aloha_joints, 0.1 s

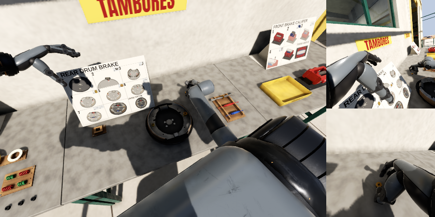R joints 2 20 12 83 10 -45 51, 567 -502 21, 35 25 -91, 62 -78 2, 17, tips 17 23 108, 26 70 109, 6 44 75, -13 40 67. L joints 53 48 -33 90 110 -53 -13, 640 35 368, -12 -62 -78, -60 67 -44, 96, tips 17 13 122, 29 -106 123, 6 -107 125, -18 -107 121. Torso joints 777. Camera 114 -39 682, 51 -31 -81, -52 -85 0
[0.924, 0.845, -0.580, 1.577, 1.927, -0.919, -0.223, 1.00, 0.017, 0.013, 0.122, 0.029, -0.106, 0.123, 0.006, -0.107, 0.125, -0.018, -0.107, 0.121, 0.027, 0.357, 0.209, 1.446, 0.171, -0.782, 0.889, 0.18, 0.017, 0.023, 0.108, 0.026, 0.070, 0.109, 0.006, 0.044, 0.075, -0.013, 0.040, 0.067, 0.777]

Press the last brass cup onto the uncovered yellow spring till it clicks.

[0.924, 0.845, -0.580, 1.577, 1.928, -0.920, -0.223, 1.00, 0.017, 0.013, 0.122, 0.029, -0.106, 0.124, 0.006, -0.107, 0.125, -0.018, -0.107, 0.121, 0.061, 0.359, 0.204, 1.368, 0.179, -0.757, 0.884, 0.18, 0.017, 0.023, 0.108, 0.026, 0.070, 0.109, 0.006, 0.044, 0.075, -0.013, 0.040, 0.067, 0.777]
